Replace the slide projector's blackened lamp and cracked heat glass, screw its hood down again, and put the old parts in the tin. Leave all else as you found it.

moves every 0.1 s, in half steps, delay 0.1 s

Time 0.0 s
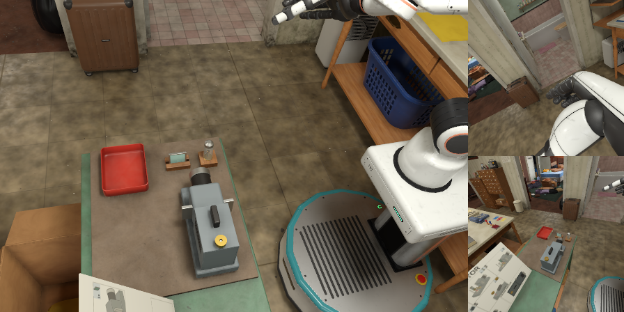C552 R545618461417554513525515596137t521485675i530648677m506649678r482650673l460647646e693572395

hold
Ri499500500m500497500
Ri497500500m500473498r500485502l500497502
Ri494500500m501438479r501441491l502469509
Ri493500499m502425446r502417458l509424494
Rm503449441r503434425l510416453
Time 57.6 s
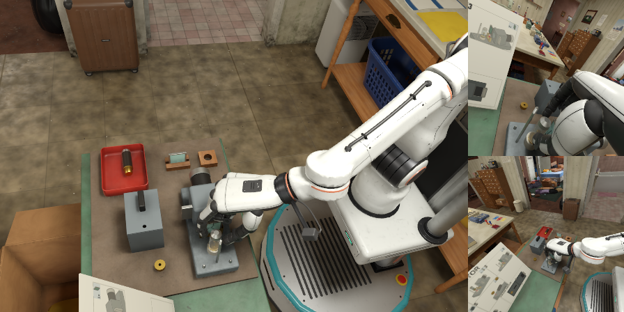C552 R512691339473595486404475516023t521537676i522599678m510562592r486560582l469558575e641603403

R497478516498486495500m499499510r500498507l500499505
R493482521498482495500t500495500m499500508r500500506
R490488524498478495500m500501504r500501505l500500502
R492496523496478494500m500500503r500500503l501500502
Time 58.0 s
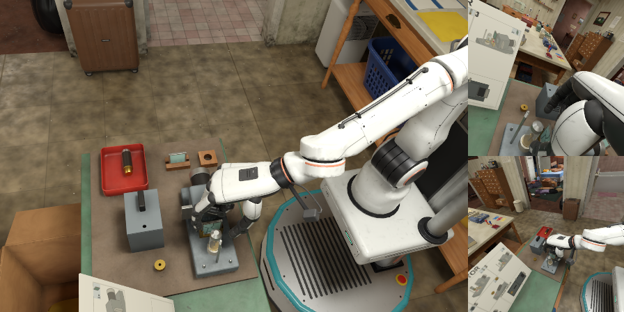C552 R511687342478596483402479505040t521525676i522609678m509562603r486557591l469556581e644603405

R493496521497480497500r500500502l501500502
R493496521497482497500l501500502
R493498521497482497500r500500501
R493500521497482497500
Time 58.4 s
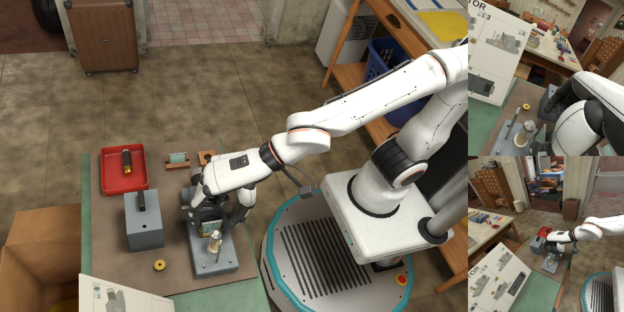C552 R510687346485596478402483491040t521524676i522609678m509561606r486557593l470556584e645603404

R494500517497484497500
R496498511497488497500
R498498506499492497500
hold
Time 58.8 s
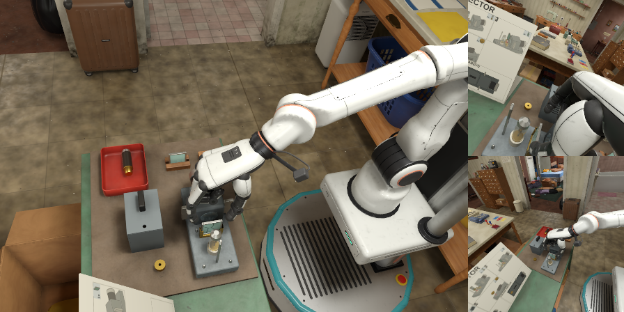C552 R509687349490596475403485481040t521524676i522609678m509561606r486557594l470556584e643603403

hold
hold
R501512503t500505500i500495500
R503526503
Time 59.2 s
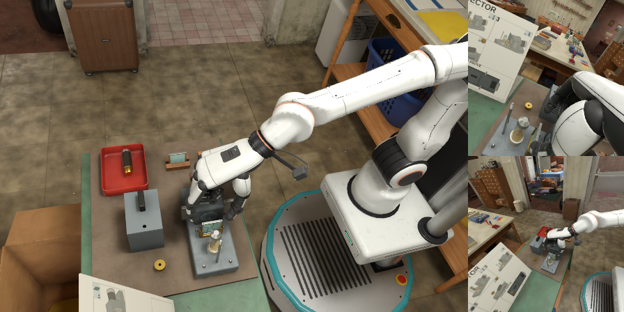C552 R509687349490596475403485480040t521524676i522609678m509561606r486557594l470556584e642603403

R503532503t500505500i500495500
R503530503t500504500i500495500
R501522503t500504500
R502514501i500495500
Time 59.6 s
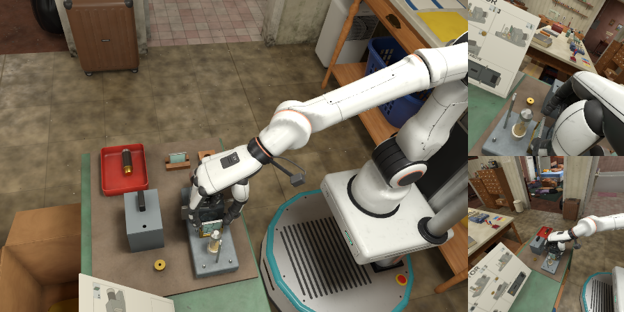C552 R509694350491596475403485480030t521530676i522602678m509561606r486557594l470556584e641603402

R502506501t500499500i499495500
Rt500501500i500498499
Rt500506499i500495499m500500497r500500497l500500498
Rt501511498i501491498m500499495r500500496l500500496
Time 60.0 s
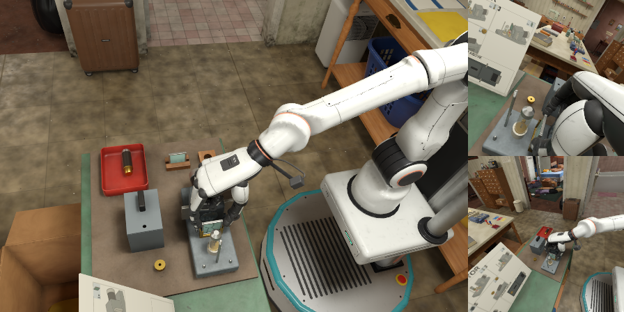C552 R509695350490596475403485480029t521531676i522600678m509561605r486557594l470556584e640603402

R502496501r500500496l501501496
R502484501t500511498i501490498m500500495r500500496l501501496
R500470500m500500495r500500496l501501497
R499454502m500500496r500501496l500501497
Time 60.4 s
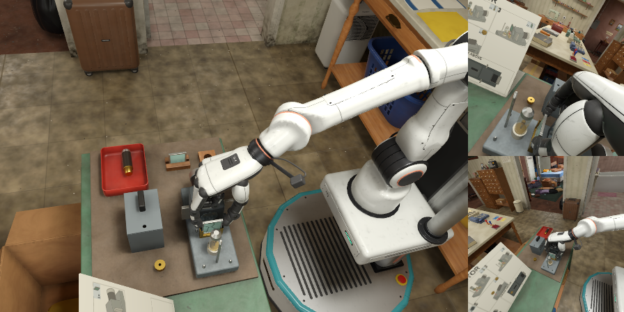C552 R509693350490596475403485480027t521533676i522599678m509561599r486557588l470557579e641603402

R499444502m500500496r500501496l500501497
R497426503i501490498m500500496r500501496l500501497
R488418511498500499500m500500496r499501496l500501497
R457438532492500497500m500501497r499501497l500501497
